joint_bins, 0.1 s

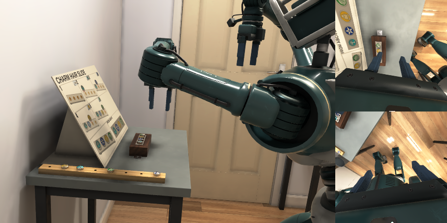R joints 146 34 -93 108 143 -101 79, 270 -101 1127, 0 0 -100, 0 -100 0, 110. L joints 105 20 -90 78 -78 97 -7, 508 69 950, 1 0 -100, -92 -40 -1, 48. Torso joints 263. Base. Camera -107 899 1178, 56 -80 -23, -81 -58 7

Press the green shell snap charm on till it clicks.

128 128 128 128 128 128 128 255 129 128 129 131 129 129 132 140 128 128 128 128
